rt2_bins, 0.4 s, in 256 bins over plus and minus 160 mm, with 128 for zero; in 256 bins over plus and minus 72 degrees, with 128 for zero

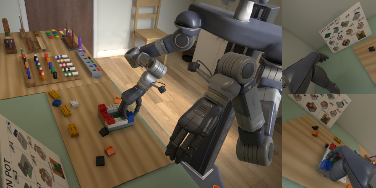R 407 -180 71, 1 1 -100, 97 -24 0, 32, tips 15 23 124, 24 69 125, 6 70 125, -10 43 56, -22 42 51. L 548 187 287, 0 0 -100, -100 0 0, 96, tips 15 12 123, 21 -106 124, 4 -106 125, -13 -107 122, -28 -104 102. Base. Camera 962 393 718, -61 -57 -55, -74 67 12

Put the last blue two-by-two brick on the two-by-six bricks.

0 145 102 153 128 128 120 135 128 124 128 128 133 128 128 133 128 128 125 133 128 127 132 128 128 128 128 128 128 0 128 128 128 128 128 128 128 128 128 128 128 128 128 128 128 128 128 128
